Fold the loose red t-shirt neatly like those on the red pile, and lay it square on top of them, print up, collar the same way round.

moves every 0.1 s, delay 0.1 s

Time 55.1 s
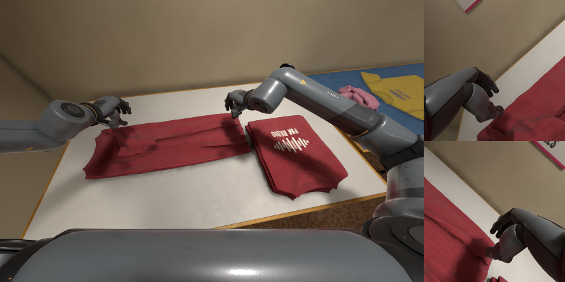C555 R521603362493598518465481592031t517523624i526570624m506571625r485571621e611568285 L415601350499596528502528404030t517477623i526430624m506429624r485430621e388506249 E500555

R489483492499497499500 L489488529497507500500
R489483493500497500500 L486488529496510500500
R489484493500496500500 L484489528496512501500
R488484493500496500500 L482489528495513501500
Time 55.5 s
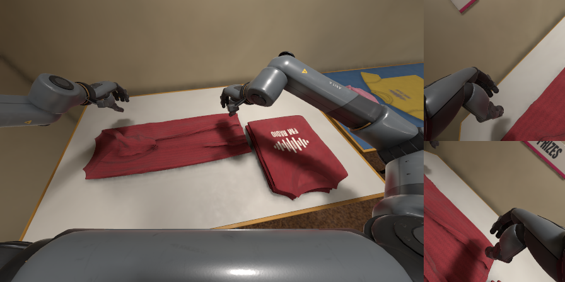C555 R516596359493598516460482590031t517523624i526570624m506571625r485571621e609565288 L410596363502598522489522403030t517477623i526430624m506429624r485430621e387509254 E500555

R489485492500496500500 L480490528494514502500
R489486492500496500500 L481491526495515502500
R490487493499496500500 L483492524495515502500
R491489494500496500500 L485494521495514502500
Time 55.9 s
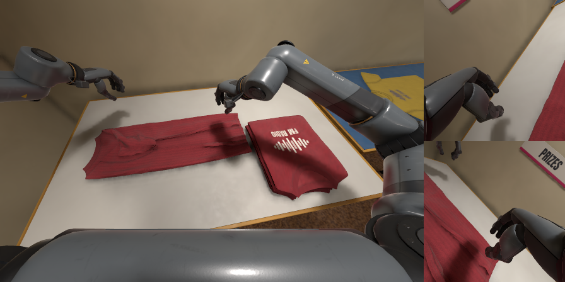C555 R511588355492598516454483587031t517523624i526570624m506571625r485571621e607562292 L402592375504599512464512407030t517477623i526430624m506429624r485430621e389515266 E500555

R492491495500497500500 L488495517496512502500
R494494496500498500500 L491497512497509502500
R496496497 L495498508498506502500
R498498498500499500500 L497499504
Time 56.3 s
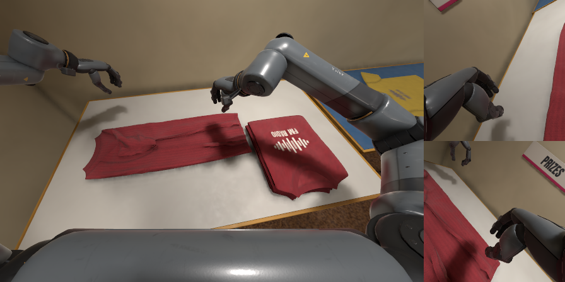C555 R508586353492598516451482585031t517523624i526570624m506571625r485571621e606562293 L398590381503600506451507413030t517477623i526430624m506429624r485430621e393518274 E500555

hold
hold
hold
B500500504
B499500515
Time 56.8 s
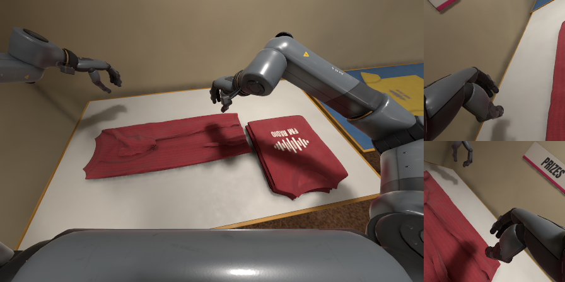C555 R508585353492598516450482585031t517523624i526570624m506571625r485571621e606562293 L398590382503600506450506413030t517477623i526430624m506429624r485430621e394518276 E500555

B499500532
L498500498 B498500550
R497499499 L496500498 B497500562
B497500568
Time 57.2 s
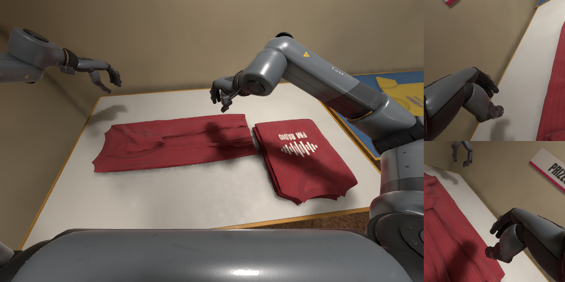C555 R508586353491598515450482585031t517523624i526570624m506571625r485571621e603562295 L397590381502600506450506413030t517477623i526430624m506429624r485430621e392518272 E500555

B497500569
R500500500 L501499499 B497500567
B497500560
B498500550
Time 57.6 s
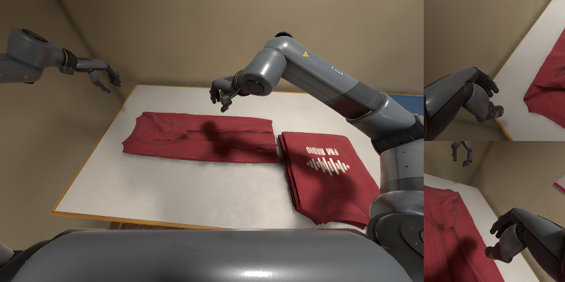C555 R508585353492598515450482585031t517523624i526570624m506571625r485571621e606562293 L397590381503600506450506413030t517477623i526430624m506429624r485430621e394518275 E500555

R501500500 B498500535
R502500500 L502500501 B499500518
R503500500 L503500501500500500500
L504499502
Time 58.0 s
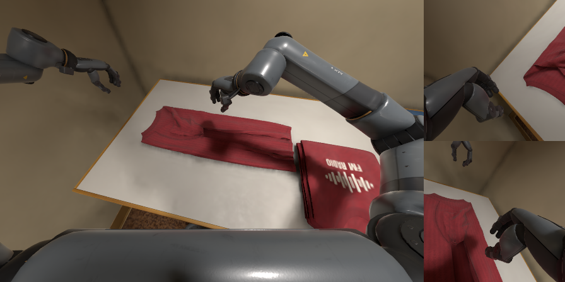C555 R508585353492598516450482585031t517523624i526570624m506571625r485571621e606562293 L398590381503600506450507413030t517477623i526430624m506429624r485430621e394518275 E500555

hold
R500500500
hold
L499500499
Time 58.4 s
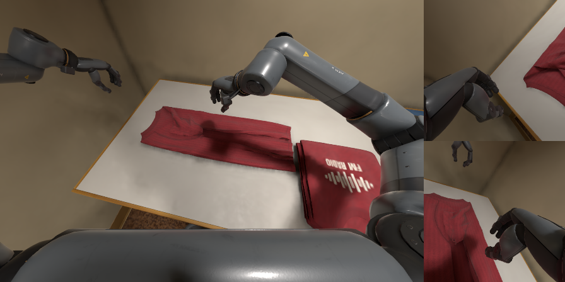C555 R508585353492598515450482585031t517523624i526570624m506571625r485571621e606562293 L398590382503600506450507413030t517477623i526430624m506429624r485430621e394518275 E500555

hold
hold
hold
hold
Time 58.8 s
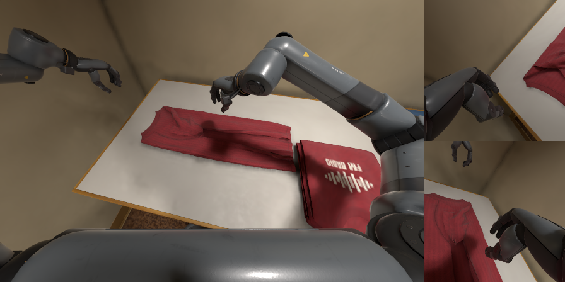C555 R508585353492598515450482585031t517523624i526570624m506571625r485571621e606562293 L398590381503600506450507413030t517477623i526430624m506429624r485430621e394518275 E500555

hold
L498497500501500500500
L494493501503499501500
L490488501506497502500
L486483501508496502500e495492487
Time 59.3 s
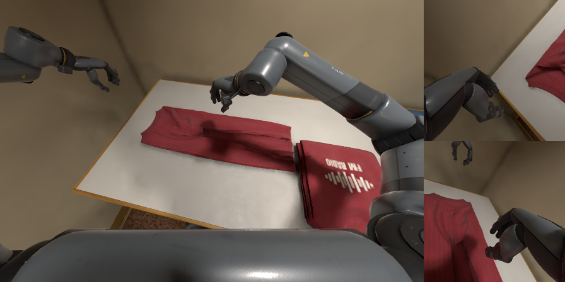C555 R508585353492598515450482585031t517523624i526570624m506571625r485571621e606562293 L396588382502600509451509413030t517477623i526430624m506429624r485430621e393518274 E500555

L483480501510496503500e495491485
L479478500511495503500e492493482
L477477498512493503500e489495478
L476477496513492503500e488497475
